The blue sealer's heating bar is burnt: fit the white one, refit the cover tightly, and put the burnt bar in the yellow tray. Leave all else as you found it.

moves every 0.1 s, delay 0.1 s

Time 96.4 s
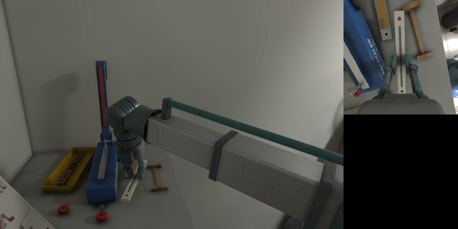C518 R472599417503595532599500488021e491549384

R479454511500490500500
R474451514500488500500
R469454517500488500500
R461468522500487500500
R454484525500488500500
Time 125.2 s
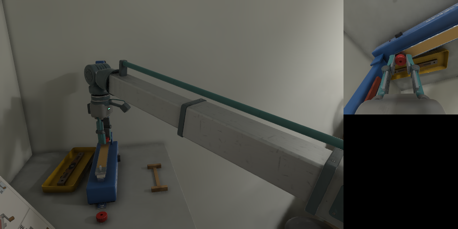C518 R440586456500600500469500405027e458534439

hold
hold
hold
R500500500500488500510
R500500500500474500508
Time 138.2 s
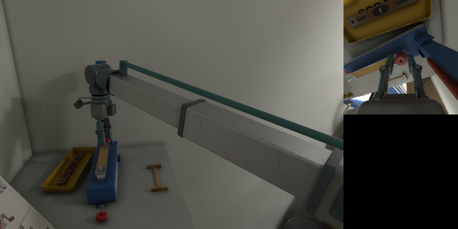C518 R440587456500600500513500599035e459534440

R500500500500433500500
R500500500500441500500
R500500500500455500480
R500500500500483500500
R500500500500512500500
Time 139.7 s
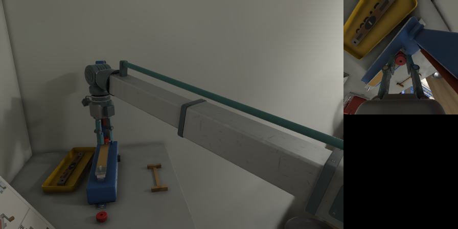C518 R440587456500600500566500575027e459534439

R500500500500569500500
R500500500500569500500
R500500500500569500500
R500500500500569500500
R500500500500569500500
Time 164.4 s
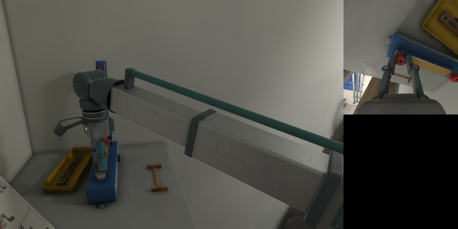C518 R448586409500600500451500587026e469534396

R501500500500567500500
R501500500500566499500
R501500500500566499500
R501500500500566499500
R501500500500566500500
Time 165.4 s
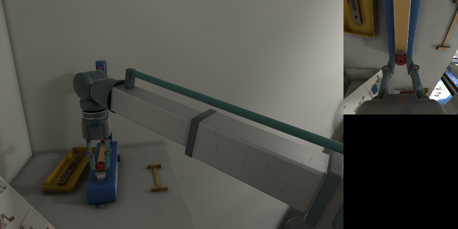C518 R449586409499600500599501514026e469534395

R500500500500566500500
R500500500500566500500
R500500500499566500500
R500500500499566500500
R500500500499566500500
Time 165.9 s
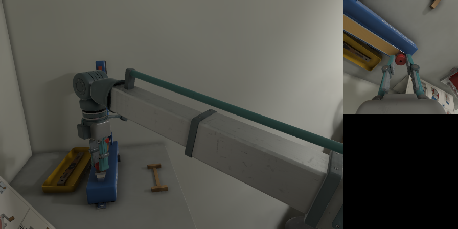C518 R449586409500600501567501426026e469534395

R500500500499565500500
R500500500499557500500
R500500500499545500500
R500500500499528500500
hold
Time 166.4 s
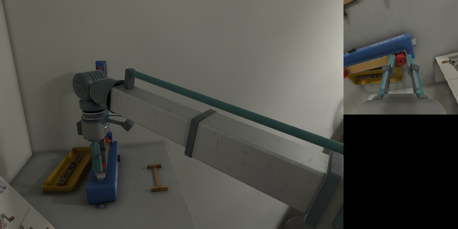C518 R449586409500600500486500401026e469534395

R500500500500505500500
hold
hold
hold
R500500500499488500510
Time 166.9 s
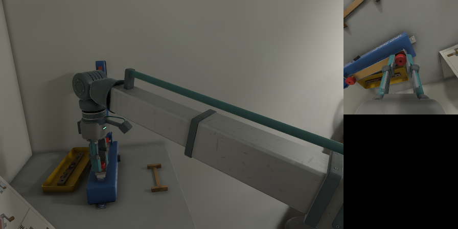C518 R449586409500600501474501404026e469534395

R500500500499474500509
R500500500499457500500
R500500500499445500500
R500500500500438500500
R500500500500435500500
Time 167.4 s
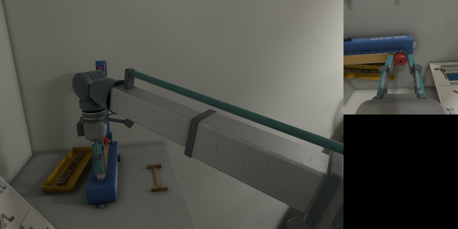C518 R449586409500600500524500403036e469534395

R500500500500434500500
R500500500500434500500
R500500500500434500500
R500500500500434500500
R500500500499434500500
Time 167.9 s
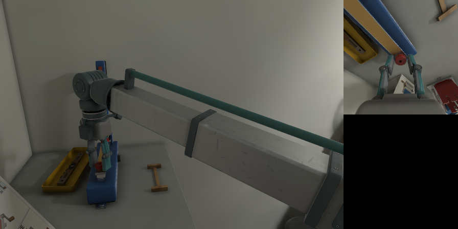C518 R449586409500600500594500465035e469534395

R500500500499434500500
R500500500500434500500
R500500500500434500500
R500500500500434500500
R500500500500434500500
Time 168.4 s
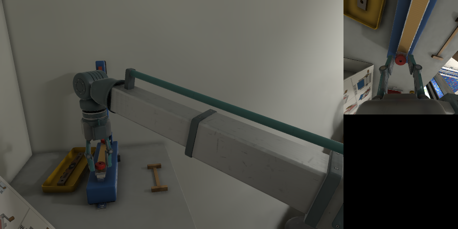C518 R449586409500600500582500557035e469534395

R500500500500434500500
R500500500500433500500
R500500500500433500500
R500500500500434500500
R500500500500434500500
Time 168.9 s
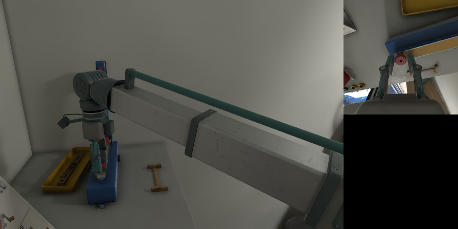C518 R449586409500600500498500600035e469534395

R500500500500434500500
R500500500500434500500
R500500500500434500500
R500500500500434500500
R500500500500434500500
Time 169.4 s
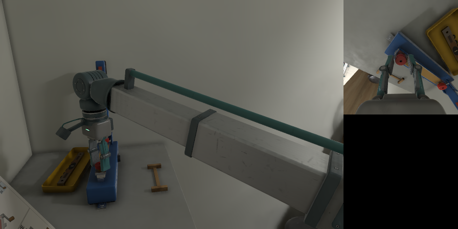C518 R449586409500600500417500555035e469534395

R500500500500434500500
R500500500500435500500
R500500500500443500500
R500500500500457500479
R500500500500484500500
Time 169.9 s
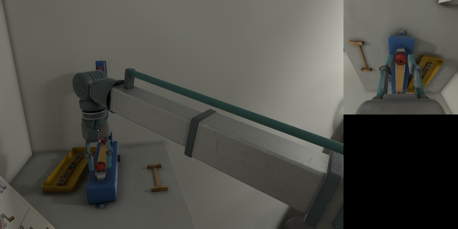C518 R449586409500600500406500467035e469534395

R500500500500511500500
R500500500500537500500
R500500500500554500500
R500500500500563500500
R500500500500565500500
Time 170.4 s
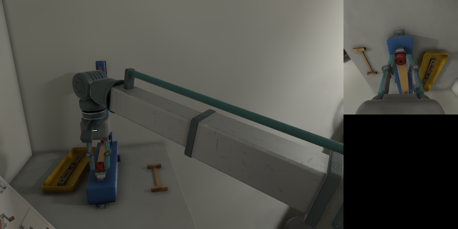C518 R449586409500600500400500499027e469534395

R500500500500566500500
R500500500500566500500
R501500500500566500500
R501500500500566500500
R501500500501566500500
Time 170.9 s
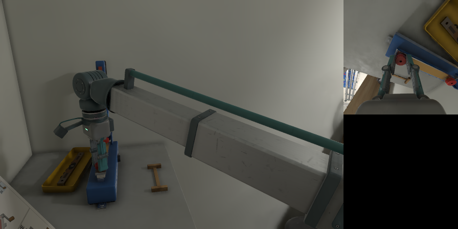C518 R448586409500600500442500582026e469534396

R501500500501566500500
R501500500501566500500
R501500500500567500500
R501500500500567500500
R501500500500567500500
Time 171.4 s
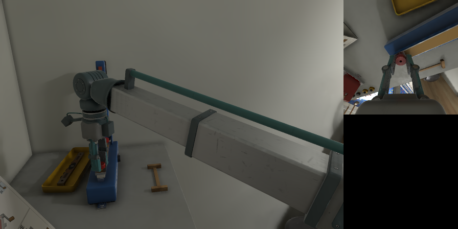C518 R449586409500600500535500594026e469534396

R501500500500566499500
R500500499500566499500
R500500499500566499500
R500500499500566500500
R501500500500566500500
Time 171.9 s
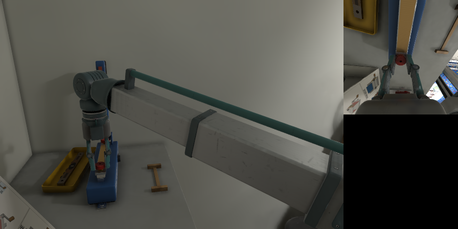C518 R449586409500600500597500523026e469534395

R501500500500566500500
R500500500500566500500
R500500499500566500500
R500500499500566500500
R500500500500567500500
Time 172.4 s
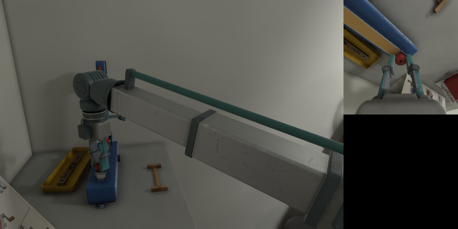C518 R449586409500600500574500433026e469534395

R500500500499567500500
R500500500499565500500
R500500500500556500500
R500500500500545500500
R500500500500528500500
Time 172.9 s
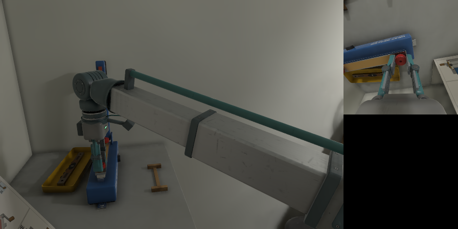C518 R449586409500600500492500400026e469534395

hold
hold
hold
hold
R500500500499489500510
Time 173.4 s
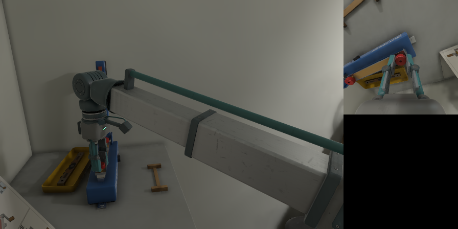C518 R449586409500600501474501403026e469534395

R500500500499475500509
R500500500499457500500
R500500500500445500500
R500500500500438500500
R500500500500435500500
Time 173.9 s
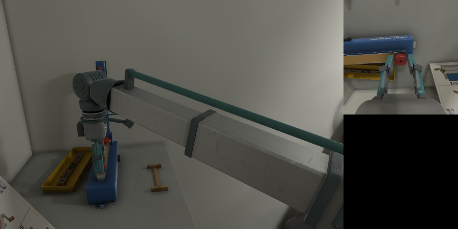C518 R449586409500600500524500403035e469534395

R500500500500434500500
R500500500500434500500
R500500500500434500500
R500500500500434500500
R500500500500434500500
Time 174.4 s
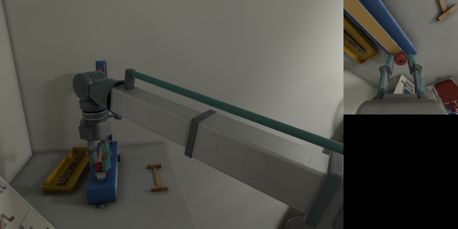C518 R449586409500600500594500465035e469534395

R500500500500434500500
R500500500500434500500
R500500500500434500500
R500500500500434500500
R500500500500434499500
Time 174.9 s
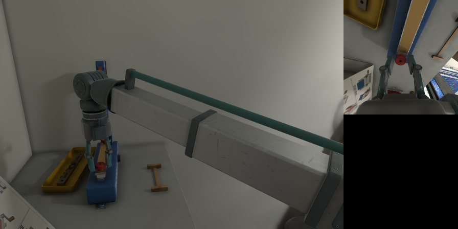C518 R449586409500600500582500557035e469534395

R500500500500434499500
R500500500500433500500
R500500500500433500500
R500500500500434500500
R500500500500434500500
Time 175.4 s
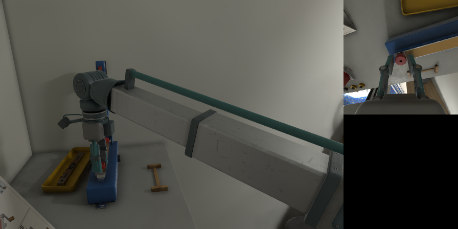C518 R449586409500600500498500600035e469534395

R500500500500434500500
R500500500500434500500
R500500500500434500500
R500500500500434500500
R500500500500434500500
